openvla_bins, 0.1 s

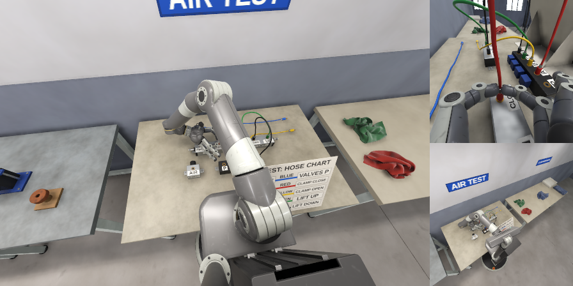R 22 -13 915, 93 28 25, -11 84 -52, 2, tips 0 -16 160, 30 109 169, 0 9 161, -30 109 169. Base. Camera 850, 0 -54 -84

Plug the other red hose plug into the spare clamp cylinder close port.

127 128 129 128 128 128 0 128 128 128 128 128 128 128 128 128 128 128 128 128 128 128
